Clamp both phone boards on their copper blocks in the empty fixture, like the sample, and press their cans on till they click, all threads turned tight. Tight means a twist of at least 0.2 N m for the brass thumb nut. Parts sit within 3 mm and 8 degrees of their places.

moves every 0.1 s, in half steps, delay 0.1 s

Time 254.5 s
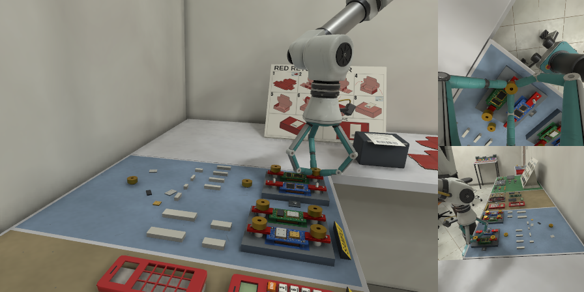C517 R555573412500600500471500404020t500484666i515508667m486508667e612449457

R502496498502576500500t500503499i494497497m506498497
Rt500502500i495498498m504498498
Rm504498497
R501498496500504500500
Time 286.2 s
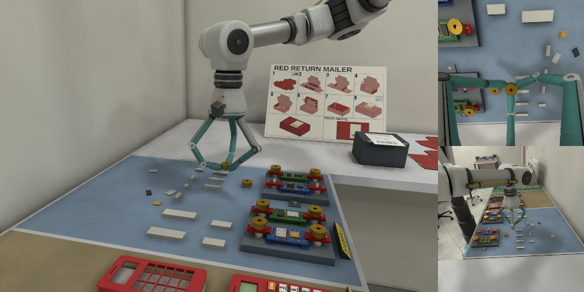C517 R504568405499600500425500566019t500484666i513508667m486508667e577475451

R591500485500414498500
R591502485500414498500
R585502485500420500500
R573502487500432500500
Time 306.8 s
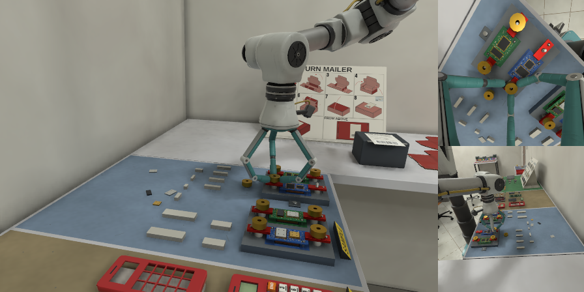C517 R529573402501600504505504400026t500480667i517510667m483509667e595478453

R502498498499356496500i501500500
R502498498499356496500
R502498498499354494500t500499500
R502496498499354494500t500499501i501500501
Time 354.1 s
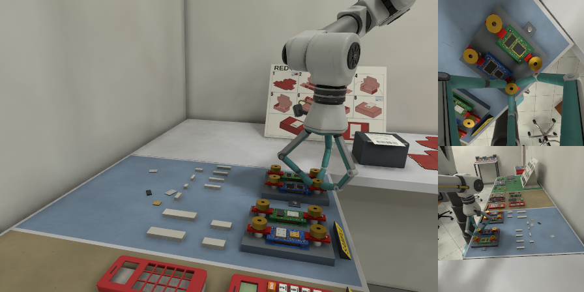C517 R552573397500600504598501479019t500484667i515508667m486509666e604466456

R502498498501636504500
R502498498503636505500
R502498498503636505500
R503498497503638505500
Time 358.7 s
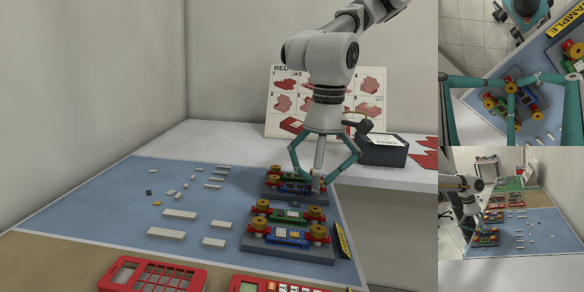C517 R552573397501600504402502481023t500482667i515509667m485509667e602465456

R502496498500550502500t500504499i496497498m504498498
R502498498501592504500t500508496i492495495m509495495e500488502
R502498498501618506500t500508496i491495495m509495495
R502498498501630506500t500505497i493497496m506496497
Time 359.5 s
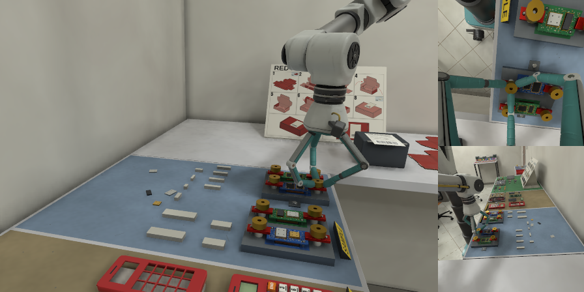C517 R552573397501600504430498572020t500483666i515508667m486508667e603464456

R500498498501638506500t500502499m502498498
R502498498501636506500t500502499
R502498498501636504500m502499499
R502498498501636504500
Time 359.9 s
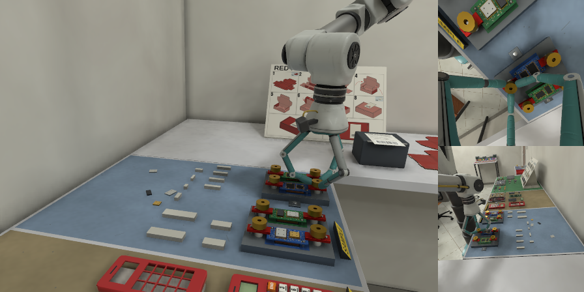C517 R552573397500600504501496600020t500483666i514508667m486508667e603465456

R502498498501636504500t500507496i490496494m509495495
R502498498503636505500t500515491i482490488m518489488
R502498498503636505500t500521486i474486482m525485482
R501496496503638505500i474487482m525485482
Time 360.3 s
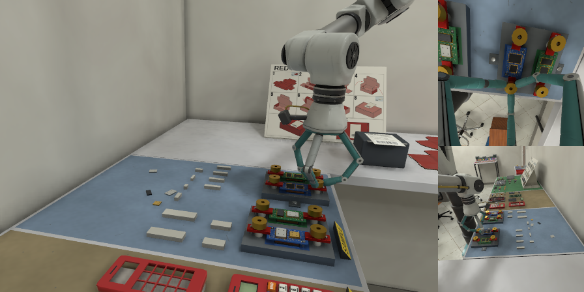C517 R552573397501600504564496577019t500484665i514507667m486508666e604465456

R501496496501638506500
R501496496501638506500t500519488
R501496496501636506500
R501496496501636506500
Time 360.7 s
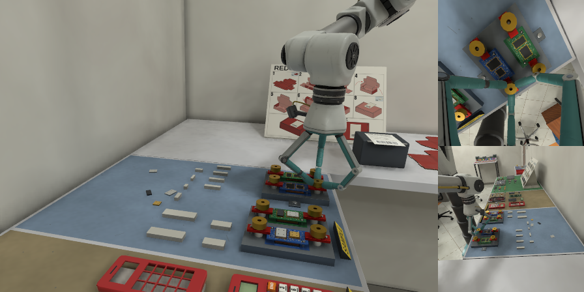C517 R552573397502600504600499499018t500485665i514507666m486509666e604467456

R501496496504636507500
R499496496504636507500
R499496496504636507500i473488481m525484482
R499496496503636505500e505492503
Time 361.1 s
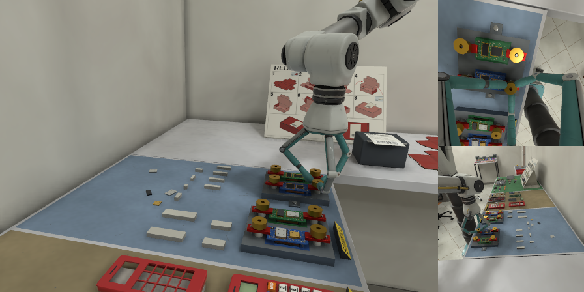C517 R552573397501600504577501437019t500485665i514507666m486509666e605467455

R499496496503622505500
R500496498503598503500
R500496498503566503500
hold
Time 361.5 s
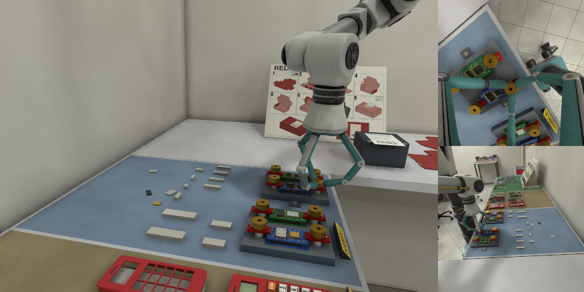C517 R552573397502600504518503402019t500485665i514507666m487509666e605467455

Rt500519489i472490481m524482482
hold
hold
hold
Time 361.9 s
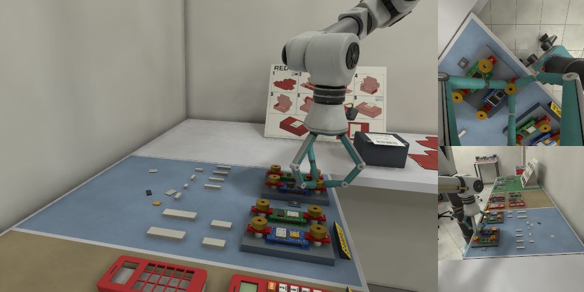C517 R552573397501600504503504400019t500485665i514506666m487510666e605467455

R500496498502522502500
R500496498502546502500
R500496498502564502500t500518489i471491481
R500496498502570502500
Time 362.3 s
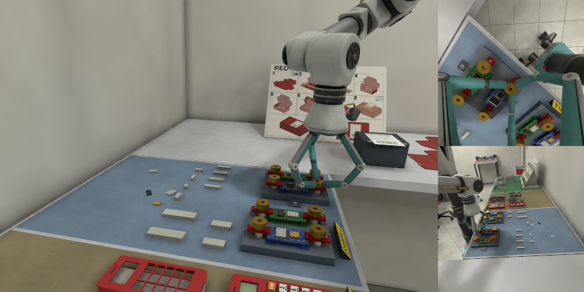C517 R552573397501600504489504401019t500485665i514506666m487510666e606467455

R500496498503566503500
R500496498503558503500i471492481m524480481
R500496498502540502500
Ri469495480m522478480
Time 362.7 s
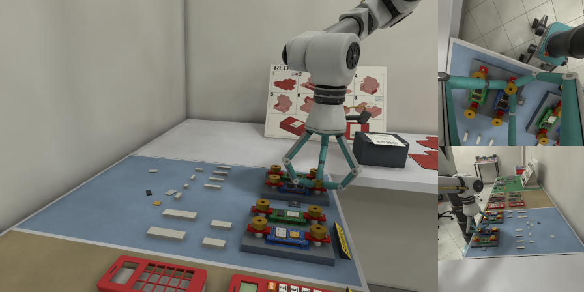C517 R552573397501600504455504411019t500485665i515505666m488511666e606468455

hold
hold
hold
R500496498502496500500t500509495i484495491m513488491
R500496498502484500500t500501500i499500500m501500500
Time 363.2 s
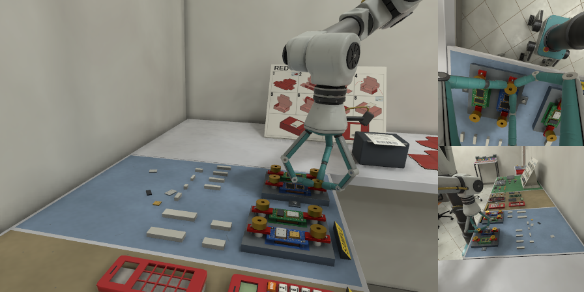C517 R552573397501600504450504414019t500485665i515505666m488512666e606468455

R500496498502448498500t500499500i501500500m499500500
R500498498501410496500t500499500m498501500
R500498498499382494500t500498499i501501500m498501500
R502498498499372494500t500498499i502501500m498502500
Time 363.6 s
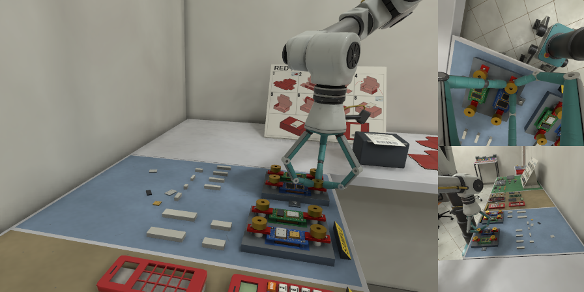C517 R552573397501600504472504404022t500483665i516506667m487512667e606468455

R502498498499368494500
R502498498499366496500
R502498498499366496500t500501500
R502498498499370494500t500499503i496502501m500495501
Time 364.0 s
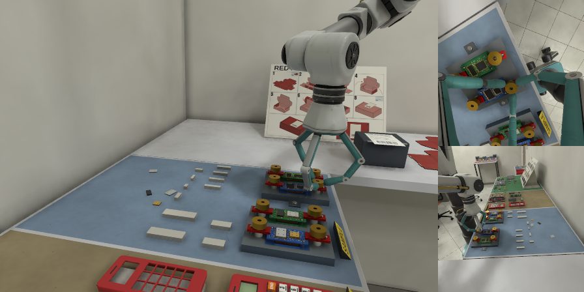C517 R552573397501600504544503410026t500481664i518507667m485514667e605467455

R502498498499390496500t500501503i494501501m502494501
R502498498499418496500t500502502
R502498498500452498500t500504501i500500499m500499500
R502498498500480500500t500505500i501500499
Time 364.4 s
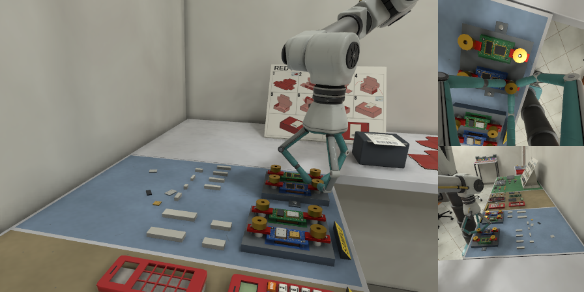C517 R552573397501600504590501456022t500482667i515509668m485509668e605467456

R502498498500514500500t500503498i495496497m506497497
R501498496500546502500t500511492i483490490m517491490
R503498495501582504500t500518486i475485483m525485482e502490502
R502498498503606503500t500515490i479490487m520488486
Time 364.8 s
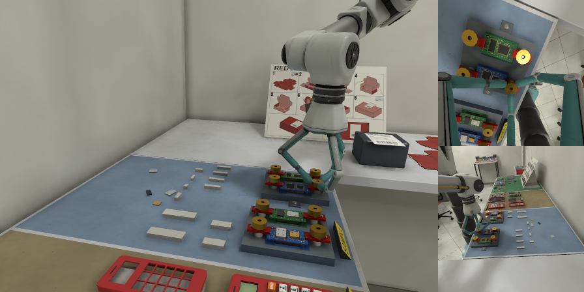C517 R552573397501600504590501456019t500485667i514508667m486509668e605467456

R502498498503602503500t500515490i477491487m520486486
R502496498503580503500t500517489i473492484m520482484
R503496497501548504500t500519487i469492482m521478482
R503496497500524502500t500521486i466493480m520476481
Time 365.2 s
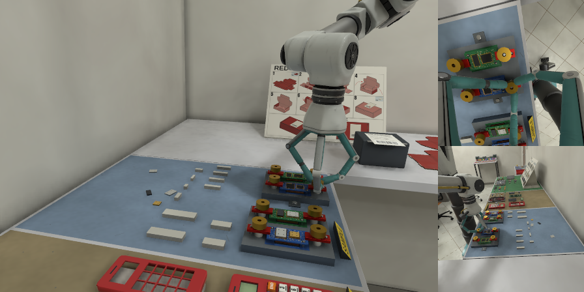C517 R551573397502600505554503416020t500485666i518503667m491514667e604467455

Ri468495481m521475481
Rt500520487i469497481m521474480
hold
Ri468498481m521473480
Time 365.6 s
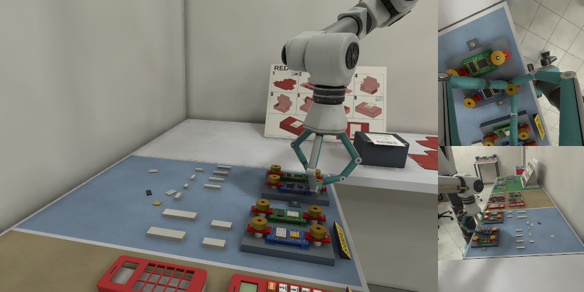C517 R552573397502600504545503411019t500486665i515501667m489514667e605467456

R499496496502512502500
R499496496502534502500i468499481m520471480
R499496494503556503500i468500481
R497496495503574503500i468502481m520470479
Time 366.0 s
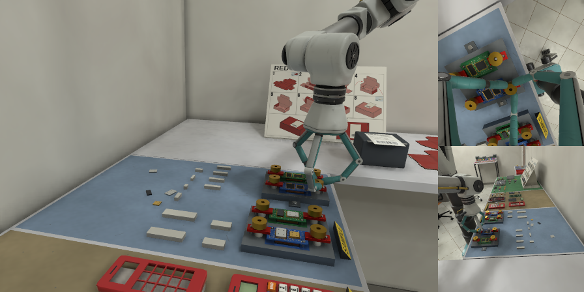C517 R552573397502600504536503407018t500486665i514501667m489515667e605467455

R497496495503576503500
R497496495503570503500i468505482m518467479
R497496495503552503500
R497496495502532502500t500519488m516464479
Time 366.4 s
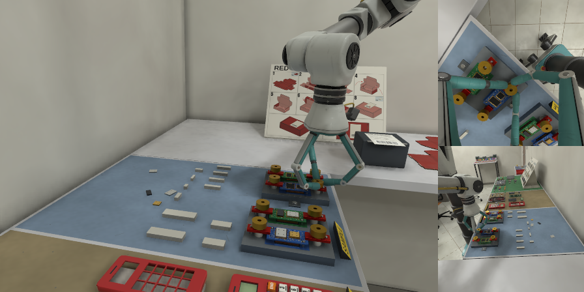C517 R553573397502600504493504400018t500487664i512497666m491518666e606467455

hold
Ri472509483
hold
hold
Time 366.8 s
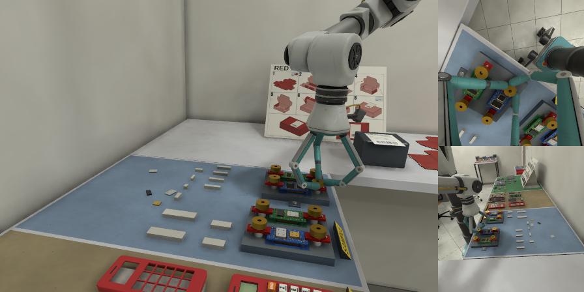C517 R553574397501600503486504401017t500487664i511496666m491518666e606467455

R491494496t500509495i485504493m513483491
R491492496t500499500i499500500m501500501
R491486496i501501500m500500501
R493482495
R495478495t500501499
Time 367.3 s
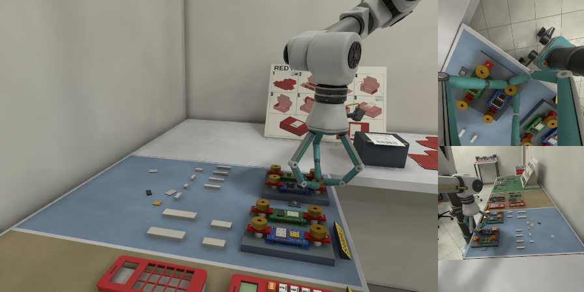C517 R552573397501600504486504401020t500485665i513496667m491518667e606467455

R497478497m499500500
R497480497t500494501i503506499m493502500
R500482498t500492502i508511500m492498500
R502488498t500494503i507511501m493495500
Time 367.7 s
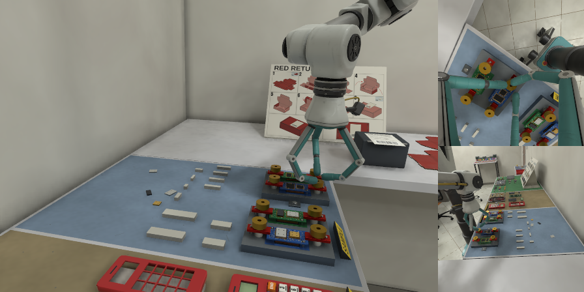C517 R552570397501600504486504401023t500483665i515500666m487518667e606466456

R502490498t500497502i503508501m496494500
R502492498m498496500
R502492498m499498500
R502492498i500501500m499499500
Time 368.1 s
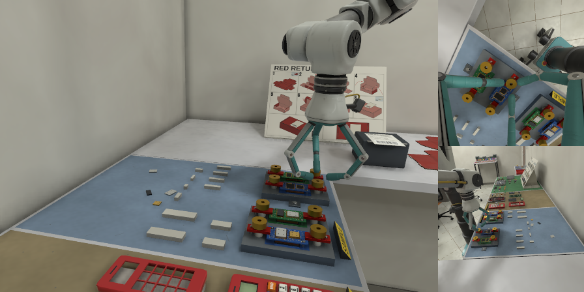C517 R552568397501600504487505401031t500478667i519510667m481512667e606465456

R502492498
R502492498
hold
hold
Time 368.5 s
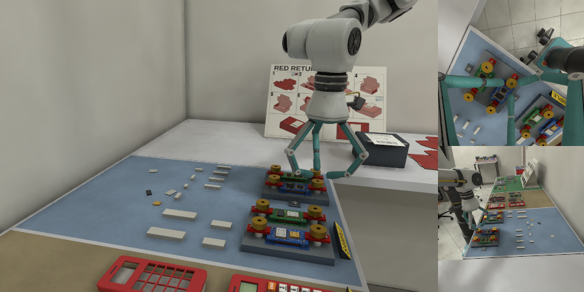C517 R552567397501600504487505401031t500478667i519511667m481511667e606464456

R501500496
hold
R501502496
hold
R502500498
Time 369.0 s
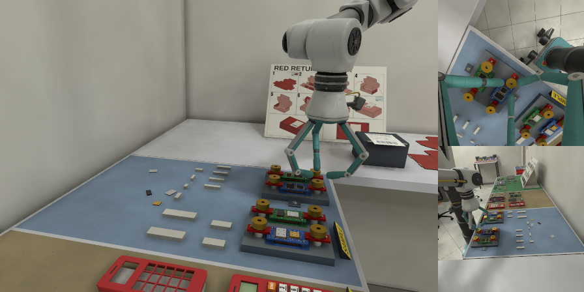C517 R552567397501600504487505401031t500478667i519511667m481511667e606465456

hold
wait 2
R502502498t500501499i498499499m502499499
R502508498t500504499i495497498m505497498
R502516498t500501500i498499500m501499500
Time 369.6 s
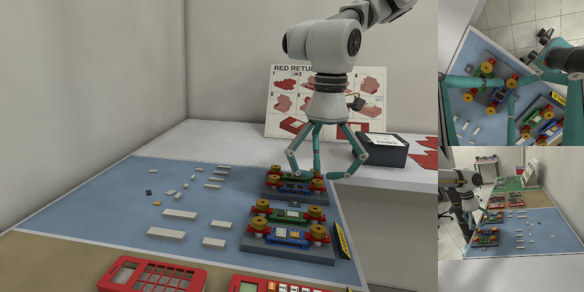C517 R552568397501600504487504401028t500480666i518510666m483510666e606465456

R502522498t500499501i501501501
R502524498
R501520496
R499512496
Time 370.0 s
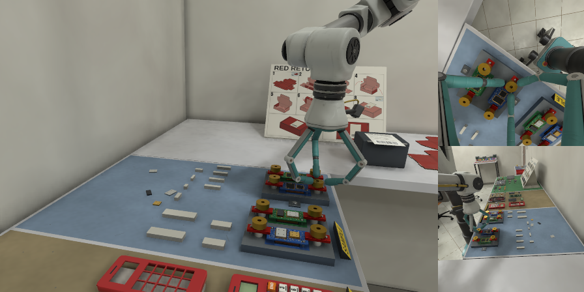C517 R552572397502600504487505401029t500479667i518511667m482510667e606467455

R499506496
hold
hold
hold
R502498498500494500500
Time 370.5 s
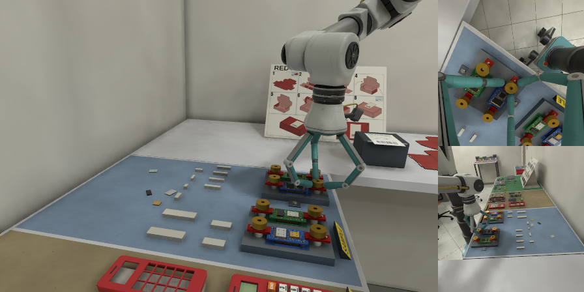C517 R552573397501600504487505401029t500479667i518511667m482510667e605468455

R502498498500484500500
R502498498500448498500
R502498498499412496500
R502498498499384496500
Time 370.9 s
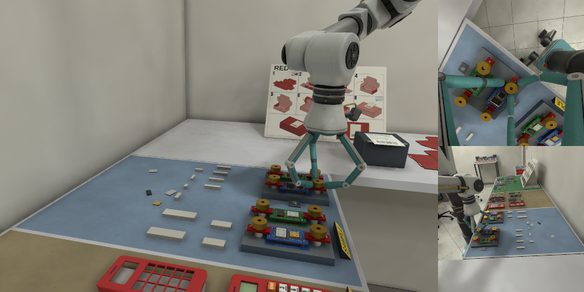C517 R552573397501600504496504400029t500479667i518511667m482510667e605468455

R502498498499372496500
R502496498499368496500
R501498496499370494500t500502500i498499500m502499500
R502498498499392496500t500505500i496498500m504498500
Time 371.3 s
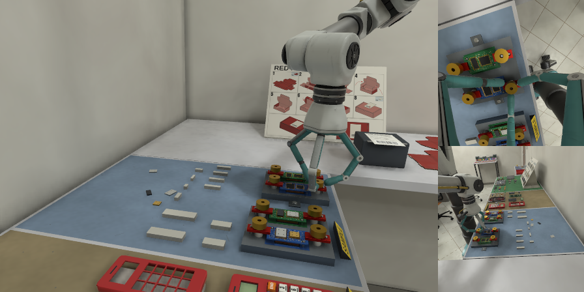C517 R552573397501600504561503421029t500479667i518511667m482510667e605467455

R502498498499418496500
R502498498500452498500t500505500i496498500m504498500
R502498498500480500500t500505500i501500500m499500500
R502498498500514500500t500508495i491494494m509495494
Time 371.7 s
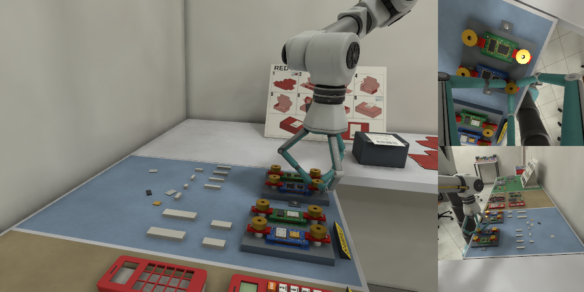C517 R552573397501600504593501462022t500483667i515509668m485509667e605467455

R502498498500546502500t500516489i481488487m520489487
R503498495501582504500t500521483i473485480m528484480e498490500
R503496495501606506500t500520485i473487482m527484481
R502496498503602503500t500520486
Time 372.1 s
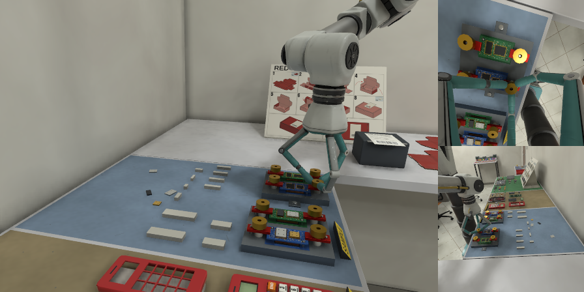C517 R552573397501600504584501446019t500486666i516506666m486510666e605467455

R503496497501580504500t500519487i470491482m523480482
R503496497500548502500i468494482m521477482
R506496499500524502500
Ri466498481m518475482
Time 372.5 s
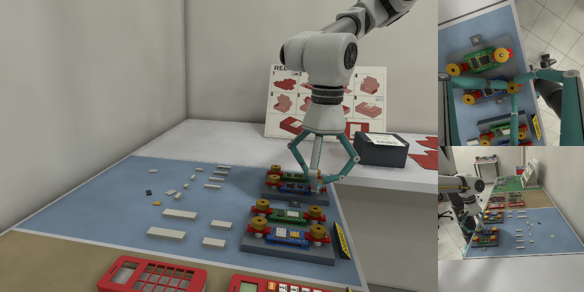C517 R551573397501600504549503413020t500486665i519501666m492514666e604467456

hold
Ri465499481m518475482
hold
R507496496502510502500t500518488i464500480m519475482
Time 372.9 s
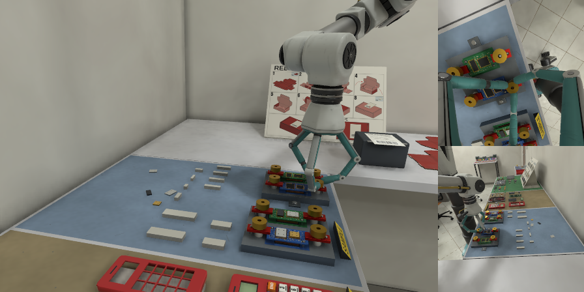C517 R551573397502600504546502411019t500487665i519501666m490512666e604467456

R507498494503522503500t500515492i464500479m520475481
R507498494500534502500
R507498494500542502500i463501478m520474480
R505500495500538502500
